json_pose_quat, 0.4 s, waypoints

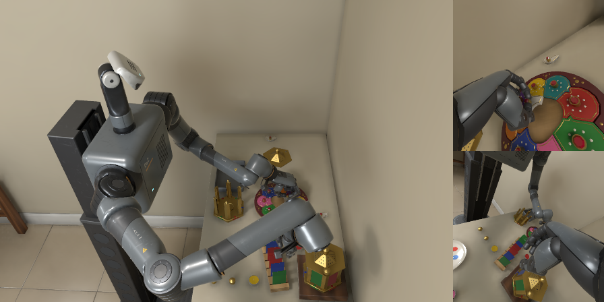R 562 -190 1085, 0 0 -100, -50 87 0, 21, tips 17 28 124, 25 66 125, 6 65 124, -13 40 66. L 535 248 808, 6 1 -100, -94 -34 -6, 0, tips 17 -36 107, 25 -58 109, 6 -45 63, -14 -43 56. Base. Camera 590 -847 2050, -19 72 -67, 98 20 -6
{"right": {"position": [0.562, -0.190, 1.085], "rotation": [0.001, -0.256, 0.967, 0.001], "gripper": 0.021, "thumb": [0.017, 0.028, 0.124], "index": [0.025, 0.066, 0.125], "middle": [0.006, 0.065, 0.124], "ring": [-0.013, 0.040, 0.066]}, "left": {"position": [0.535, 0.248, 0.808], "rotation": [0.022, -0.819, 0.574, -0.024], "gripper": 0.000, "thumb": [0.017, -0.036, 0.107], "index": [0.025, -0.058, 0.109], "middle": [0.006, -0.045, 0.063], "ring": [-0.014, -0.043, 0.056]}, "base": [0.000, 0.000, 0.000]}

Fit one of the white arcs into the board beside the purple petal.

{"right": {"thumb": [0.017, 0.027, 0.124], "index": [0.025, 0.066, 0.124], "ring": [-0.013, 0.040, 0.067]}, "left": {"position": [0.535, 0.249, 0.798], "rotation": [0.025, -0.820, 0.571, -0.027], "thumb": [0.020, -0.046, 0.102], "index": [0.024, -0.046, 0.101], "ring": [-0.013, -0.043, 0.056]}}
